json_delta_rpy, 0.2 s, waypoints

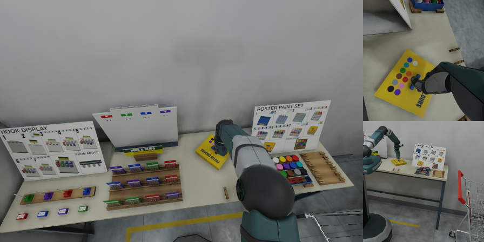R 176 633 70, -30 52 -80, 40 -69 -60, 0, tips 47 53 115, 20 43 118, 5 40 64. Base. Head 83 52. Camera -51 248 825, 8 62 -78, 99 -12 0

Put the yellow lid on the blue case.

{"arm": {"position": {"x": 0.1, "y": 0.5, "z": -12.0}, "rotation": {"roll": 0.0, "pitch": -0.1, "yaw": 0.0}, "thumb": {"thumb_x": -0.3, "thumb_y": -0.4, "thumb_z": 0.0}, "index": {"index_x": 0.3, "index_y": 0.8, "index_z": 0.1}, "middle": {"middle_x": 0.0, "middle_y": 0.0, "middle_z": -0.1}}, "base": {"forward": -0.3, "left": 0.0, "turn_left": 0.0}}
